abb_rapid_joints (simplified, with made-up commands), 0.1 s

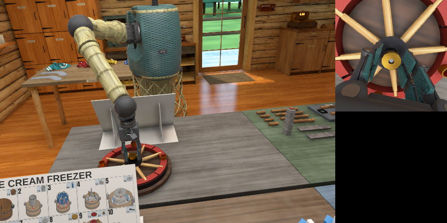R joints 106 29 36 74 -58 -52 -146, 891 -313 88, 1 0 -100, -13 -99 0, 44. Torso joints 746. Base. Camera 1771 -343 696, -88 20 -43, 24 97 -5
MoveAbsJ [106.0,29.5,35.5,74.0,-57.6,-52.1,-146.3], v10, fine, tool0;
g_MoveTo 43.9;
Set_torso [746.0];
Set_base [0.0,0.0,0.0];

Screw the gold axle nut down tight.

MoveAbsJ [106.2,29.3,35.3,73.9,-57.2,-52.0,-144.9], v10, fine, tool0;
g_MoveTo 19.9;
